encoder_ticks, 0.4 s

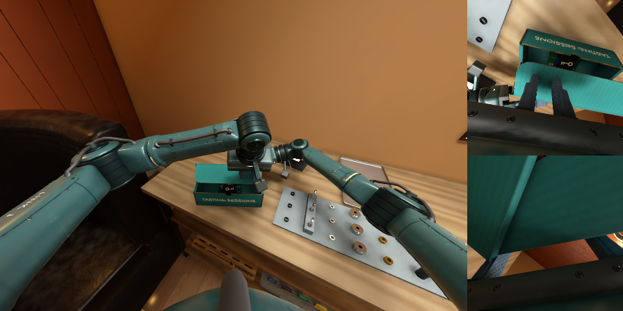R joints 63 24 -62 50 129 -65 -36, 609 -51 108, 5 93 -37, -65 32 69, 110. L joints 83 9 -78 97 61 -99 81, 471 -40 174, 39 -2 -92, 3 100 -1, 22. Torso joints 366. Base. Camera 117 0 509, 81 0 -59, 0 -100 0
2763,2317,1343,2622,3510,1304,1635,110,2988,2145,1165,3156,2742,921,2973,22,366,0,0,2048

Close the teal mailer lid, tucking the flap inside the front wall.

2763,2316,1342,2620,3510,1303,1632,110,2956,2150,1140,3149,2709,953,2970,22,366,0,0,2048
